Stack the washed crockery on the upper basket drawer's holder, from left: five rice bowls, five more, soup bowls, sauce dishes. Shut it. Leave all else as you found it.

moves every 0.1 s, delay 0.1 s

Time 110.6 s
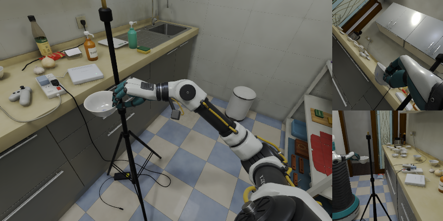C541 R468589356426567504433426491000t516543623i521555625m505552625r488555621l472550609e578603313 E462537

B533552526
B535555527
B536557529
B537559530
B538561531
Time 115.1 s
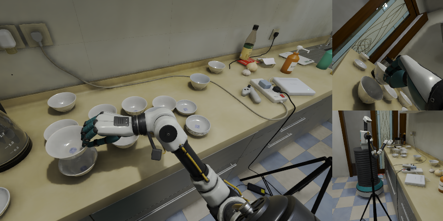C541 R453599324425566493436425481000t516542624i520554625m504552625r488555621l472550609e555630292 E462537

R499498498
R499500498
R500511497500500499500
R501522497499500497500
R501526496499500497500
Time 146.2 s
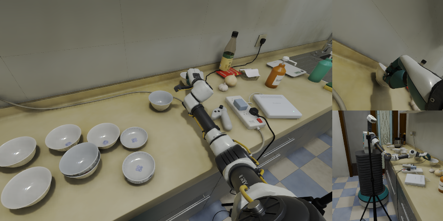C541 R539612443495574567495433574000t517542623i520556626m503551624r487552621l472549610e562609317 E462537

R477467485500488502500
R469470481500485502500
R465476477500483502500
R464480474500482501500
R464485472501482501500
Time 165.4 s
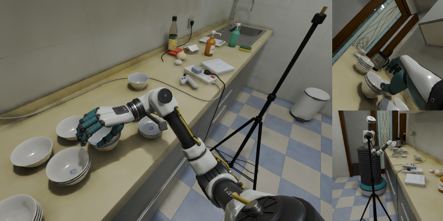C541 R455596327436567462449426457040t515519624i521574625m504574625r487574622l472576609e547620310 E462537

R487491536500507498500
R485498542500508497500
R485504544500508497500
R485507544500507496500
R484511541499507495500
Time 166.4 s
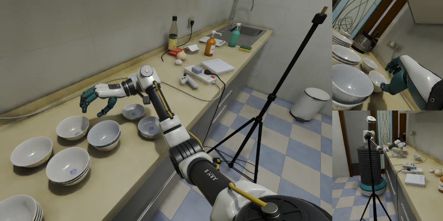C541 R442603362438574473433433470040t515519624i521574625m504574625r487574622l472576609e525608320 E462537

hold
R500499499
R500499499500500499500
hold
hold
R496507496t500505500i500496500m500495500r500495500l500494500
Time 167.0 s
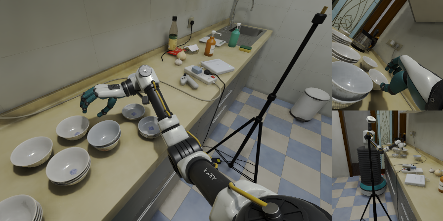C541 R442604363439574473432433470040t515519624i521574625m504574625r487574622l472576609e524608320 E462537

R493517495
R491523495t500505500i500496500m500495500r500495500l500494500
R492521495t500504500i500496500m500495500r500495500l501494500
R493518495t500504500i500496500m500495500r500495500
R494516496t500504500i500496500m500495500r500495500l500495500
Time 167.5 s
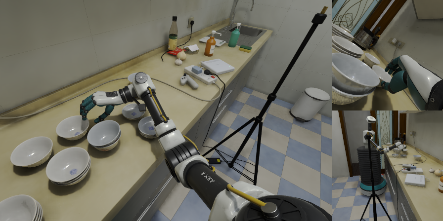C541 R438613362439574473432433470029t515525624i521570625m504568625r487568622l472569609e522610318 E462537

R495512497t500504500i500496500m500495500r500495500l500496500
R496509497t500504500i500496500m500495500r500495500l500496500
Rt499504500i500496500m500495500r500495500l500495500
Rt499505500i500496500m500495500r500494500l500496500
Rt500505500i500496500m500495500r500499500l500496500
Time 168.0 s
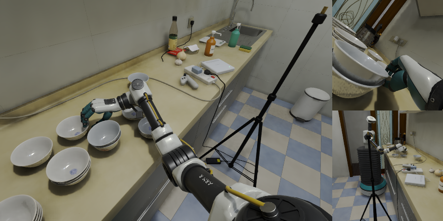C541 R436619361439574473432433470016t515531624i521563625m504560625r487561622l472562609e520612316 E462537

Rt500505500i500496500m500495500l500496500
Rt500505500i500496500m500495500l500496500
Rt500505500i500496500m500495500l500496500
Rt500505500i500495500m500500499l500496500
Rt500501500i500495500m500501499
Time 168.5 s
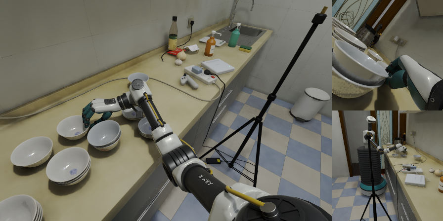C541 R436619361439574473432433470002t515538625i521557625m504553626r487560622l472555609e520612316 E462537

Rt501508497i500497498m500496498r501498499l500496500
Rt502523490i499490495m501490496r501496499
Rt505536481i499483491m501488495r501495498
Rt505538478i498480490m501487494
R500494498r500496499
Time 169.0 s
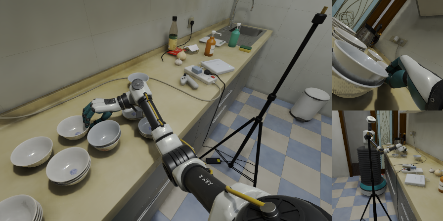C541 R436619361439575473432433470000t516541624i522555625m504553625r488557621l472550609e520612316 E462537

R500488498
R500480499r500495498
R500473498500500501500r500495498
R502468494500500502500
R504464488500499503500
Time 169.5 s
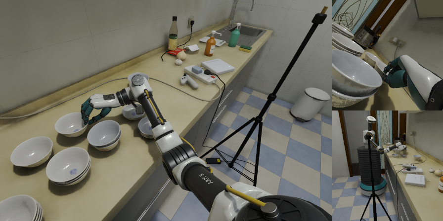C541 R436611360439574473432433470000t517541624i525555625m503552626r488557621l472550609e521610317 E462537

R507463480500498504500
R510463472501497505500
R512469466501496505500
R513473461501494505500
R514481458501493505500t502537479i495480490m502487493r501495498
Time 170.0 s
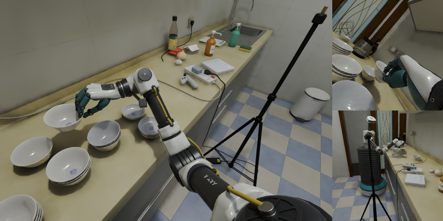C541 R440595350435571472438429466000t517541624i525555625m503552626r487557621l472550609e526613316 E462537

R514487456500493504500
R514495455500492503500
R513500458500492503500
R511506467500494503500
R509510476500496502500
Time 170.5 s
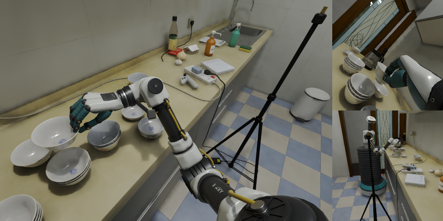C541 R448590328434567465447426458000t517542624i520556625m508552626r488555621l472550609e536620310 E462537

R506508486500497501500
R502503493
hold
Rt501535480m497487492
hold
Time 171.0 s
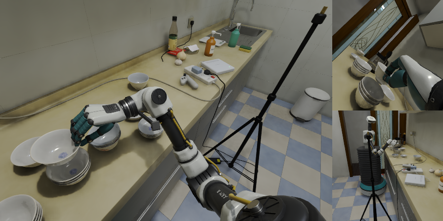C541 R450594321435566462450425456000t517542624i520556625m508552626r488554621l472550609e540623307 E462537

hold
R500511498502500498500
R500524497503500496500
R500527496502500496500
R499522497502500496500
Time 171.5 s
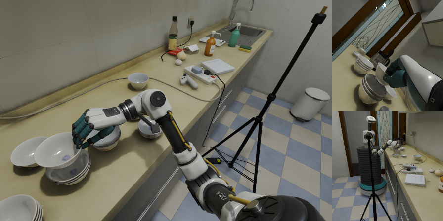C541 R450599321437568463448428454000t516542624i519556625m505552625r488554620l472550609e540624305 E462537

R499517498502500497500
R500512498501500498500
R500506498
hold
Rt501534480i501478489r500499500
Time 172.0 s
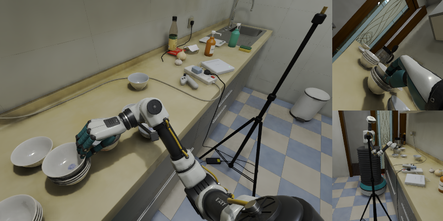C541 R450608321440572465445431453000t516542624i519556625m505552625r488554620l472550609e539627301 E462537

hold
R500498499501500499500t500527487i501483493m500490495
Rt499509497i500494498m500496498r500499499
R500498498500500500500t500499500i499501500m500501500r500500499l500501500
R500498498t500497500i499503500m500503500r500502499l500504500
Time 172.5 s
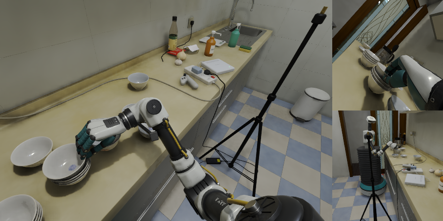C541 R450608321441573465444432453000t516542624i521557625m505552626r488555621l472550609e538627301 E462537

Rt500496500i499504500m500505500r500505500l499505500
Rt499482500i499516499m500521501r500512501l500521500
Rt498476499i500518499m500515499r500517501l499520501
Rt498476498i501511500m499514499r500514501
Rt499489499i502503500l501509500
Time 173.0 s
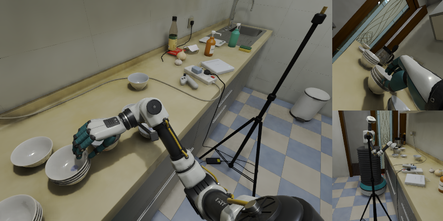C541 R450608321441572465444431453036t515521624i519574625m505570626r488570621l471571610e539627301 E462537

Rt500500501
Rt500505501i501499500
Rt500505501
hold
hold
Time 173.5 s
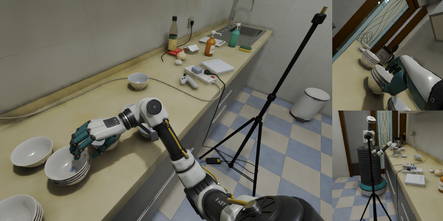C541 R450608321441572465444431453040t515519624i521574625m504574625r488574622l472577610e539627301 E462537

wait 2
R500498499
R502495501
R505491502
R509485504
R510479504
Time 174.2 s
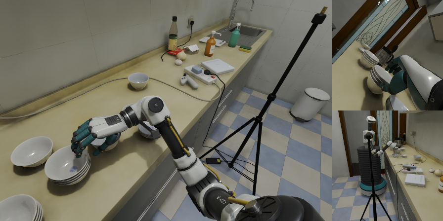C541 R453605322441572465444432453040t515519624i521574625m504574625r488574622l472577610e541625304 E462537

R509469504
R505463504
R496468513500501501500
R487481523500502501500
R479492533500502501500
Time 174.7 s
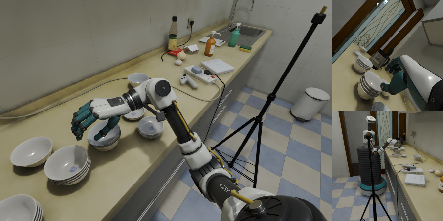C541 R453592327440572465444431453040t515519624i521574625m504574625r488574622l472577610e542619312 E462537

R475498538499502500500
R470503538499501500500
R467507534499499499500
R462510524499496498500
R459513515499493497500
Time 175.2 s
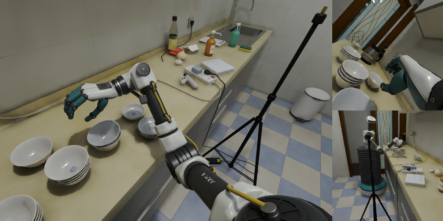C541 R437594347441571463444430455040t515519624i521574625m504574625r488574622l472577610e517608318 E462537

R457515502499490496500
R459516491499488495500
R467515485500489496500
R477513484501492497500
R488509489501495498500
